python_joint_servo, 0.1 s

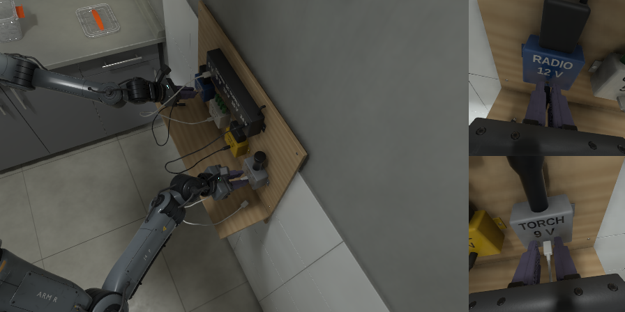R joints 25 32 -53 90 19 -43 -135, 653 -186 136, 89 0 -46, 0 -100 0, 24. L joints 16 25 -40 91 21 -39 -148, 648 203 132, 90 3 -43, 4 -100 1, 11. Torso joints 585. Base. Camera 341 -545 1055, 31 41 -86, 89 -45 10
right.servo_j([0.441, 0.551, -0.930, 1.577, 0.329, -0.748, -2.354])
right.gripper.move(0.024)
left.servo_j([0.276, 0.436, -0.695, 1.583, 0.375, -0.674, -2.589])
left.gripper.move(0.011)
torso.move(0.585)
base.move(0.000, 0.000, 0.000)

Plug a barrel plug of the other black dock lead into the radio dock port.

right.servo_j([0.442, 0.551, -0.929, 1.576, 0.327, -0.748, -2.353])
left.servo_j([0.292, 0.428, -0.693, 1.562, 0.363, -0.670, -2.584])
left.gripper.move(0.000)
